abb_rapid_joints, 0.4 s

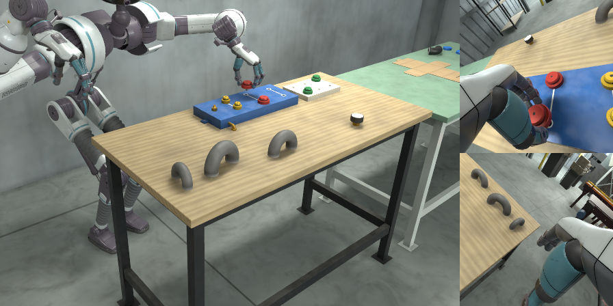R joints 13 76 69 127 90 -102 24, 461 -519 1129, 0 0 -100, 100 0 0, 119, tips 21 -14 152, 30 130 154, 6 130 155. L joints 117 68 -73 134 58 -92 78, 629 265 944, 0 0 -100, -97 -26 0, 44, tips 22 -26 153, 34 -90 155, 9 -90 154. Torso joints 306. Base. Camera 1589 -1395 1640, -47 74 -48, 84 54 2
T_ROB_R: MoveAbsJ [13.3,76.0,69.4,126.8,90.1,-102.3,24.2], vmax, fine, tool0;
T_ROB_R: g_MoveTo 119.0;
T_ROB_R: Set_thumb [21.3,-13.5,151.9];
T_ROB_R: Set_index [30.0,129.6,153.6];
T_ROB_R: Set_middle [5.7,130.2,154.5];
T_ROB_L: MoveAbsJ [117.2,67.7,-73.0,134.4,58.3,-92.4,77.8], vmax, fine, tool0;
T_ROB_L: g_MoveTo 43.6;
T_ROB_L: Set_thumb [22.2,-26.1,153.1];
T_ROB_L: Set_index [33.6,-90.5,154.6];
T_ROB_L: Set_middle [9.0,-89.6,154.3];
Set_torso [306.2];
Set_base [0.0,0.0,0.0];

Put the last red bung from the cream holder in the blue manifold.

T_ROB_L: MoveAbsJ [117.0,67.3,-73.1,134.7,58.3,-92.7,78.3], vmax, fine, tool0;
T_ROB_L: g_MoveTo 29.0;
T_ROB_L: Set_thumb [22.2,-44.1,149.1];
T_ROB_L: Set_index [33.0,-80.2,153.1];
T_ROB_L: Set_middle [8.9,-81.7,152.3];
